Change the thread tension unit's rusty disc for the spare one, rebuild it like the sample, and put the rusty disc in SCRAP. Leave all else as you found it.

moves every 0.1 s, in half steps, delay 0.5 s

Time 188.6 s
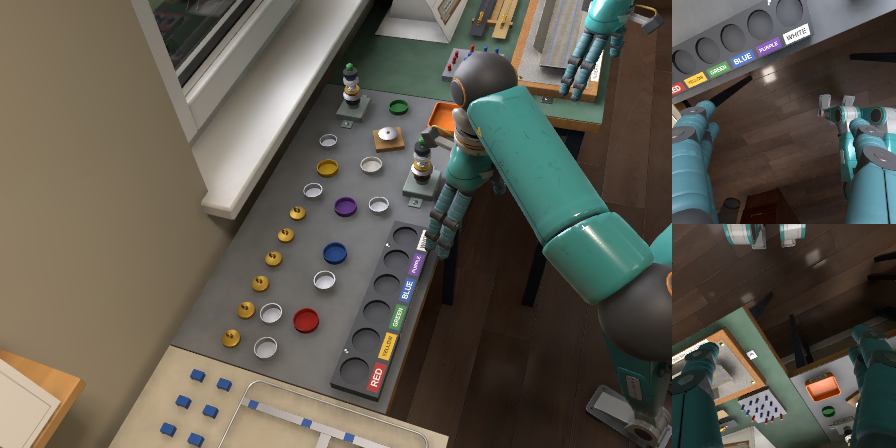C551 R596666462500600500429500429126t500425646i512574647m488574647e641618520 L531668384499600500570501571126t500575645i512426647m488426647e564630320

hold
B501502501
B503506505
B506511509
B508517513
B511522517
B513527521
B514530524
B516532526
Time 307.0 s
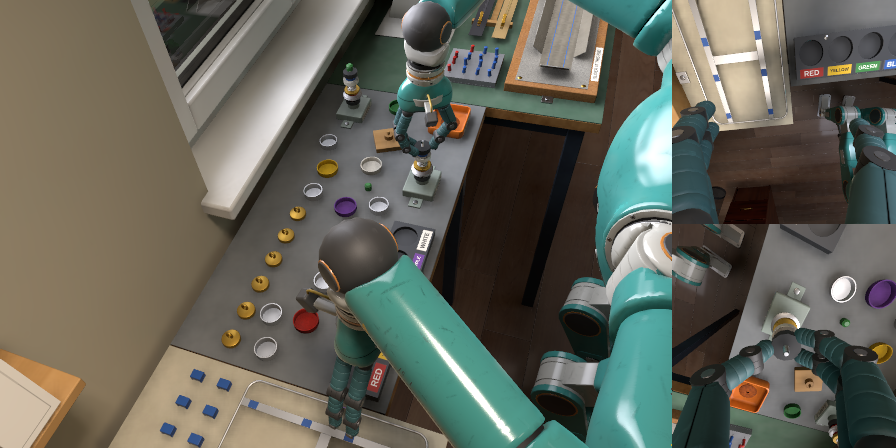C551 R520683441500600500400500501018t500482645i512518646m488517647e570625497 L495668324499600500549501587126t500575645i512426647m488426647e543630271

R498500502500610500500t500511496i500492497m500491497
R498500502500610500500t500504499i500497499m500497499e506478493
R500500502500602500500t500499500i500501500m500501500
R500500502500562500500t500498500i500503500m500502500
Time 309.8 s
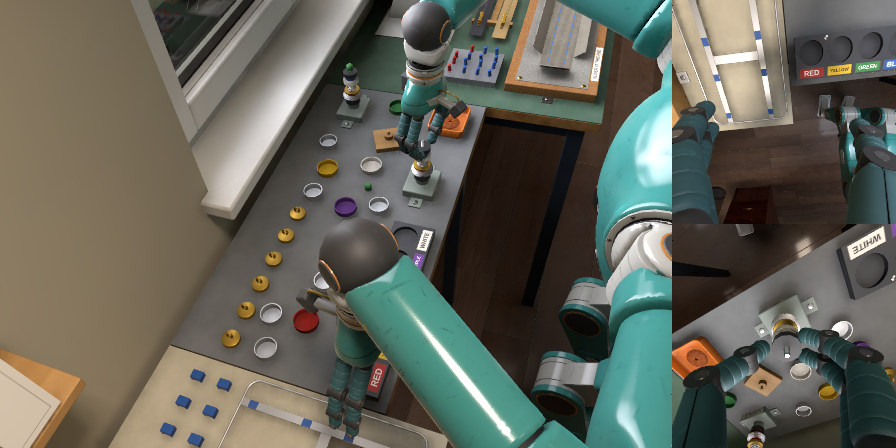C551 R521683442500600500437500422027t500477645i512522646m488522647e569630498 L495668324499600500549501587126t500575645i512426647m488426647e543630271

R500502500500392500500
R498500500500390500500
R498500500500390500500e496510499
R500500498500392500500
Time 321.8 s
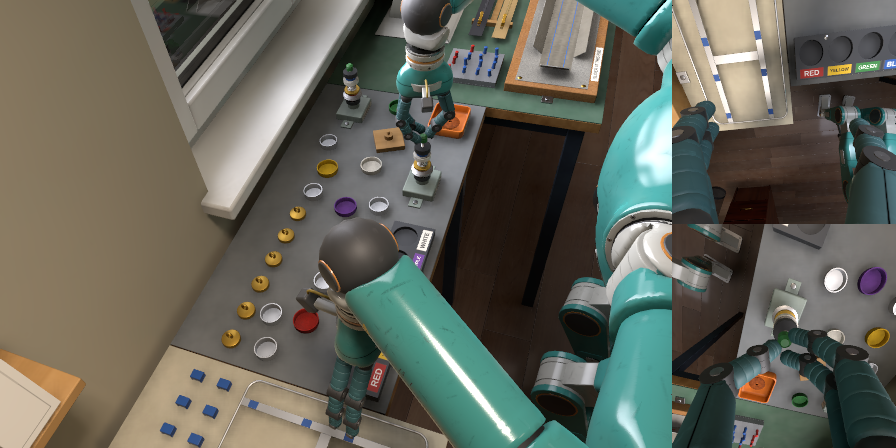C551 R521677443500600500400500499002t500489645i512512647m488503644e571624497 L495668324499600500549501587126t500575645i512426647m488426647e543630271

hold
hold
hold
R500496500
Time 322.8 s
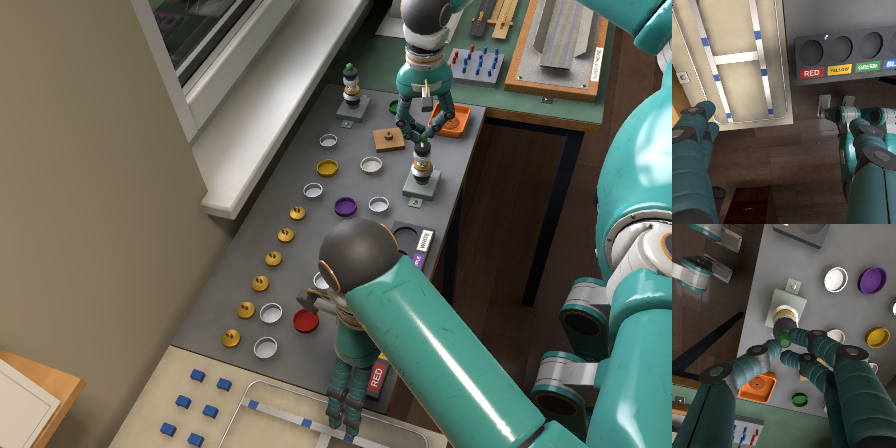C551 R521677443500600500400500499002t500489645i512512647m488503644e571624497 L495668324499600500549501587126t500575645i512426647m488426647e543630271

hold
R500504502
R500506502
R499506504
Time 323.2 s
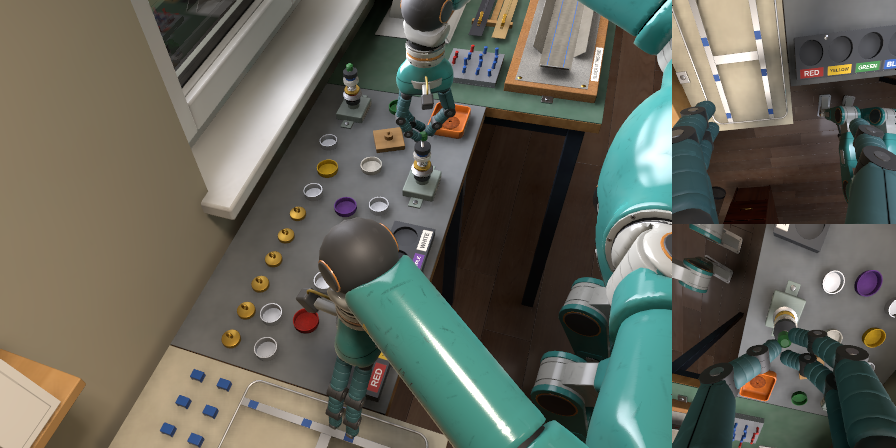C551 R520675442500600500400500499002t500489645i512512647m488503644e571623496 L495668324499600500549501587126t500575645i512426647m488426647e543630271

hold
R502504502
hold
R500504502
hold
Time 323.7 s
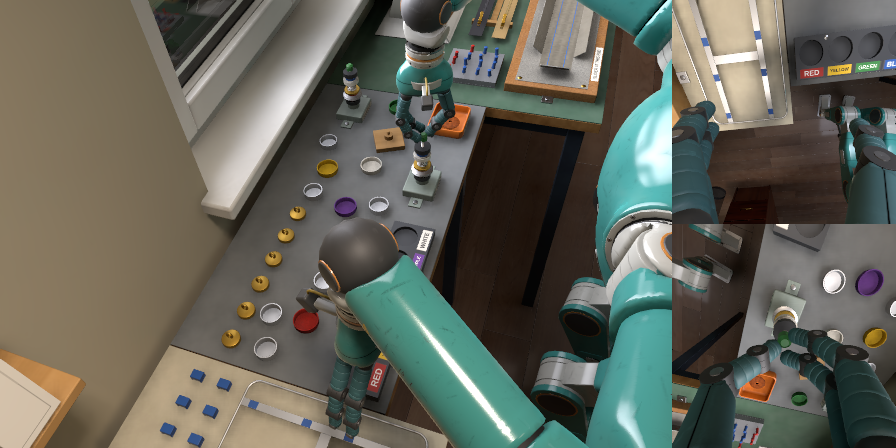C551 R520676442500600500400500499002t500489645i512512647m488503644e571623497 L495668324499600500549501587126t500575645i512426647m488426647e543630271

R500502500
R500502500
R500504502
R500504502
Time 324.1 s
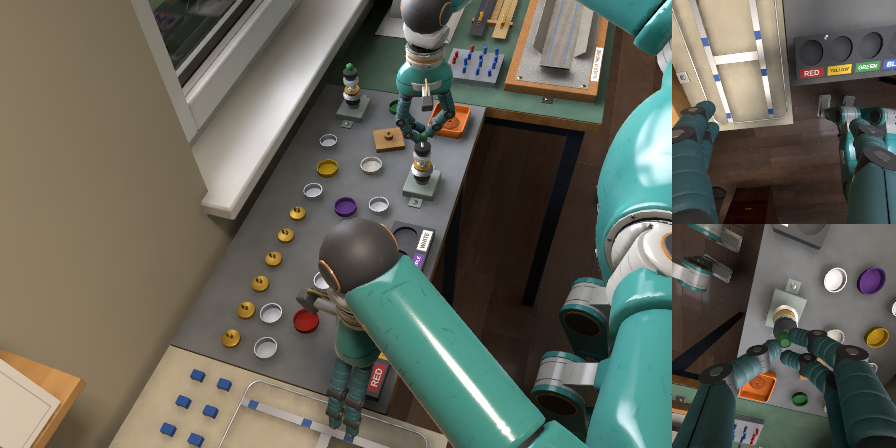C551 R521676443500600500400500499002t500489645i512512647m488503644e571624497 L495668324499600500549501587126t500575645i512426647m488426647e543630271

hold
R500500500
hold
hold
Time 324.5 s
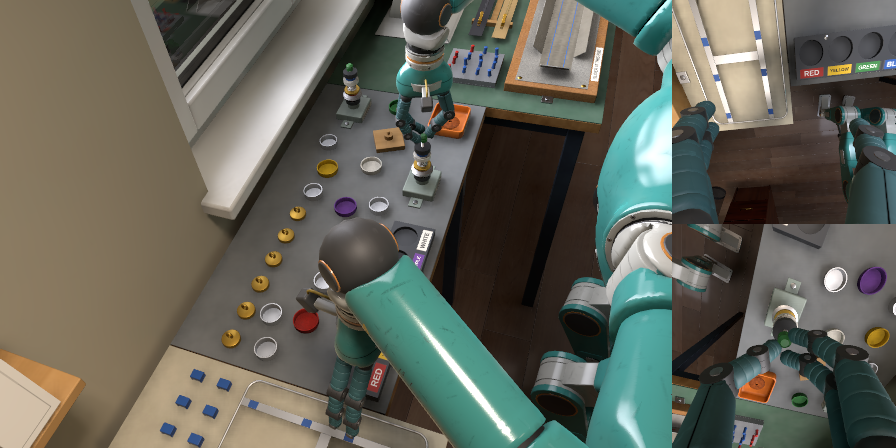C551 R520677443500600500400500499002t500489645i512512647m488503644e571624497 L495668324499600500549501587126t500575645i512426647m488426647e543630271

hold
hold
hold
hold
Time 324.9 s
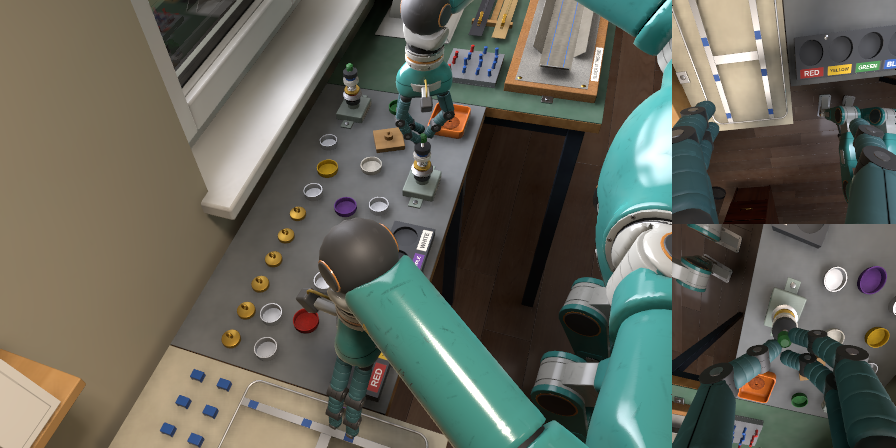C551 R520677443500600500400500499002t500489645i512512647m488503644e571624497 L495668324499600500549501587126t500575645i512426647m488426647e543630271

R502502502
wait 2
R500504500
R500506500
R500506500
R500500500
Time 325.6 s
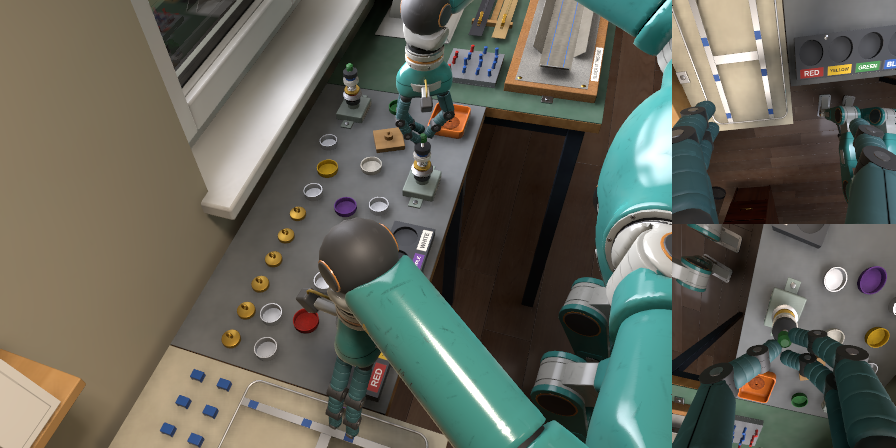C551 R520677443500600500400500499002t500489645i512512647m488503644e571624497 L495668324499600500549501587126t500575645i512426647m488426647e543630271

hold
hold
hold
hold
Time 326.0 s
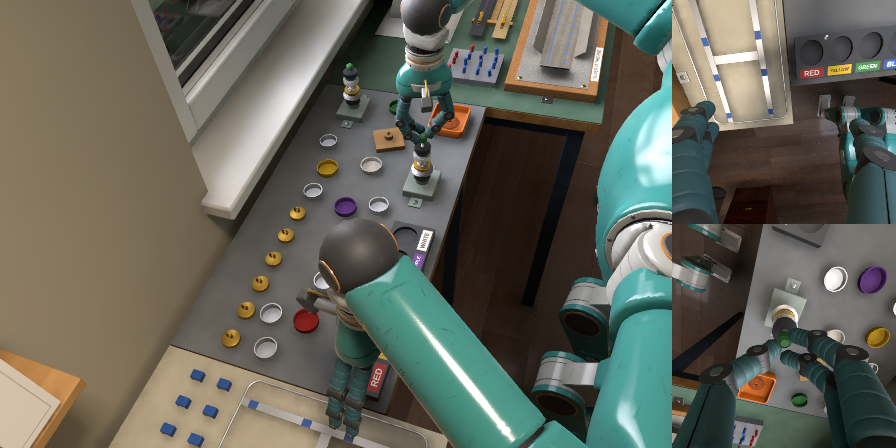C551 R520677443500600500400500499002t500489645i512512647m488503644e571624497 L495668324499600500549501587126t500575645i512426647m488426647e543630271

hold
R500494498
R501488496
R501486494
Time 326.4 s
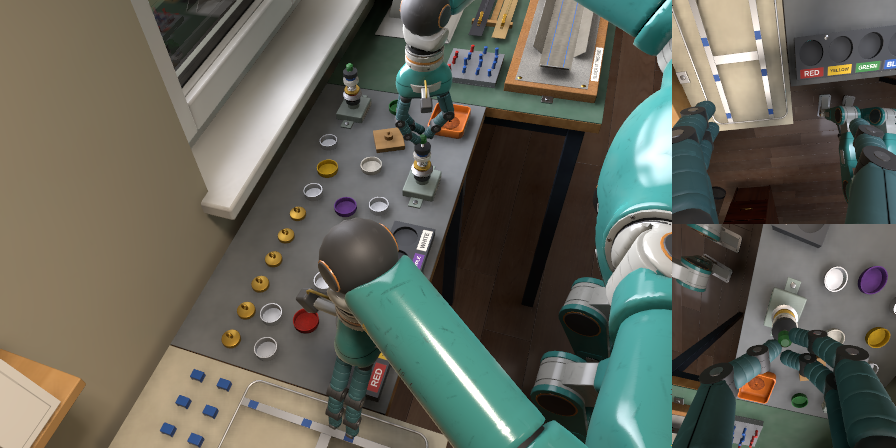C551 R520677443500600500400500499002t500489645i512513647m488503644e571624497 L495668324499600500549501587126t500575645i512426647m488426647e543630271

R501488494
hold
R498498500
hold
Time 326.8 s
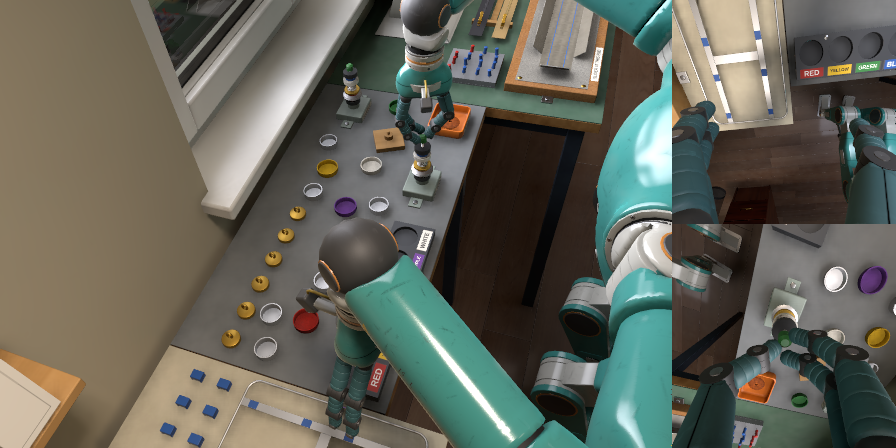C551 R520677443500600500400500499002t500489645i512513647m488503644e571624497 L495668324499600500549501587126t500575645i512426647m488426647e543630271

R500500500
hold
R500502502
R500504502
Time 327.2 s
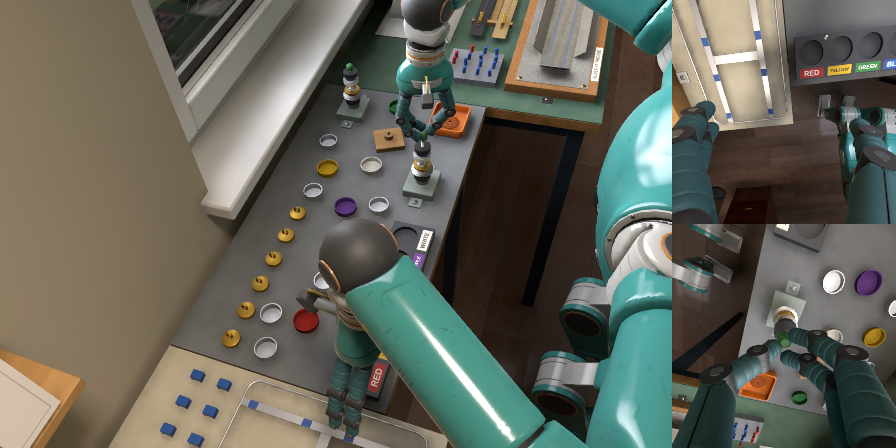C551 R521675442500600500400500499002t500489645i512512647m488503644e571623496 L495668324499600500549501587126t500575645i512426647m488426647e543630271

R500506502
R500506502
R500504502
R500504502
R500504502
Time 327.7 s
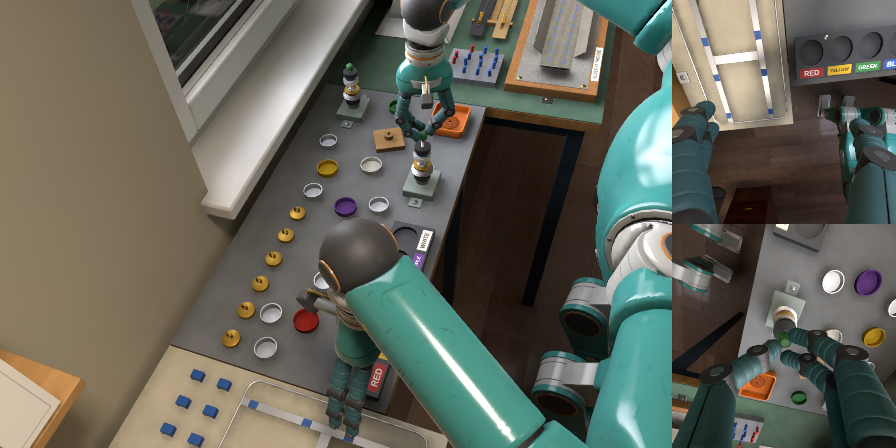C551 R520675442500600500400500499002t500489645i512512647m488503644e571623496 L495668324499600500549501587126t500575645i512426647m488426647e543630271

hold
R500502502
R500504502
hold
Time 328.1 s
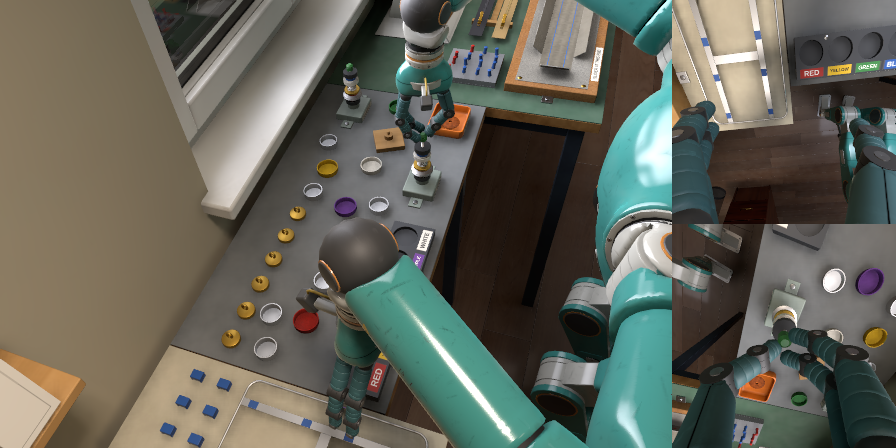C551 R520676442500600500400500499002t500489645i512512647m488503644e571624497 L495668324499600500549501587126t500575645i512426647m488426647e543630271

R500502502
R500504500
R500504500
R500504500
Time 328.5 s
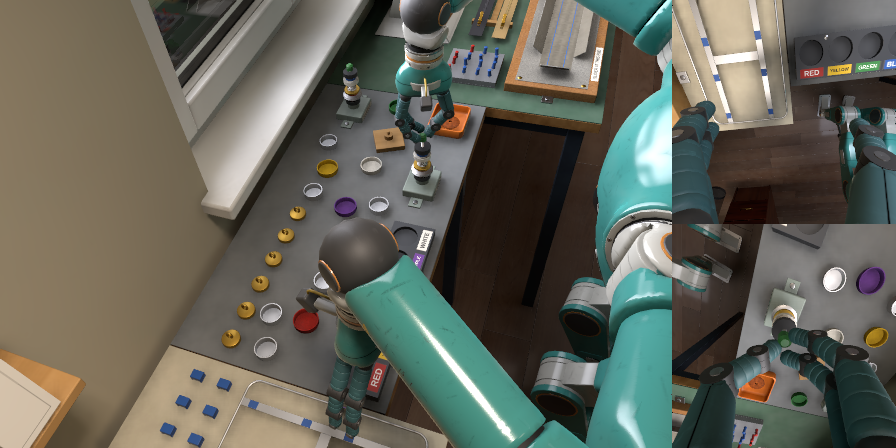C551 R520676443500600500400500499002t500489645i512512647m488503644e571624497 L495668324499600500549501587126t500575645i512426647m488426647e543630271

R500504500
hold
R500502500
R500502500
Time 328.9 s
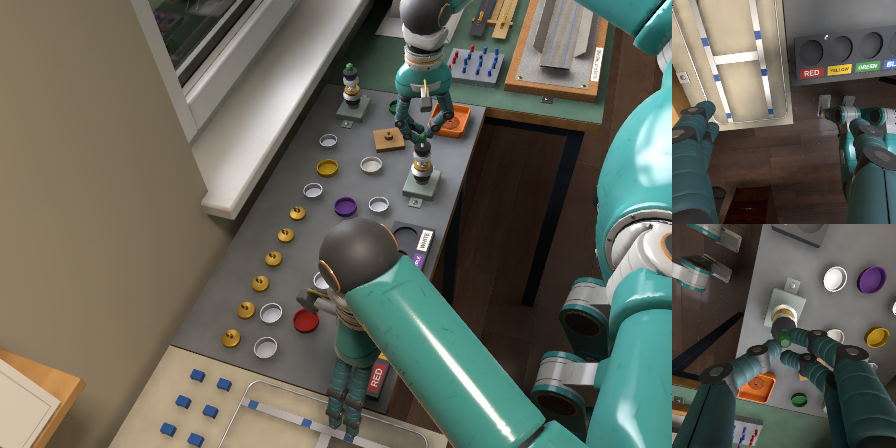C551 R520677443500600500400500499002t500489645i512512647m488503644e571625497 L495668324499600500549501587126t500575645i512426647m488426647e543630271

R500504500
hold
hold
hold
Rt500502499i500495498
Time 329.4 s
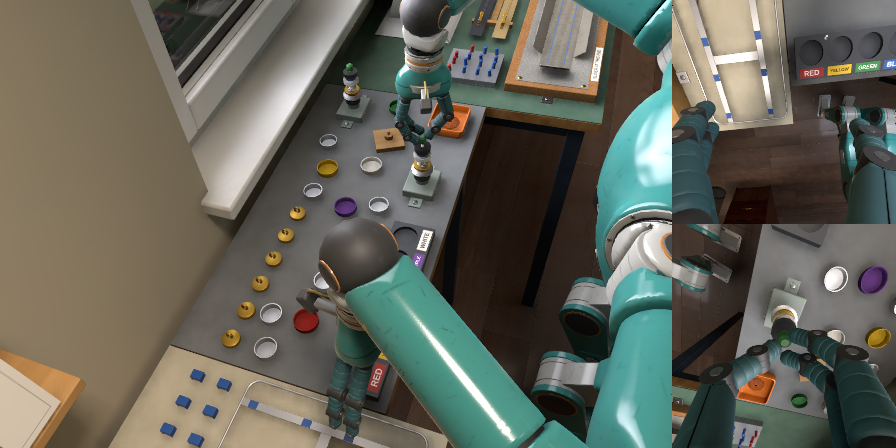C551 R520678443500600500400500499002t500489645i512512647m488503644e571625497 L495668324499600500549501587126t500575645i512426647m488426647e543630271

R500500500500498500500t500499500i500499500
R500500500500500500500t500499500i500502500m500502500
Rt500498500i500503500m500503500
Rt500497500i500504500m500505500
R500498500t500493500i500506500m500510501
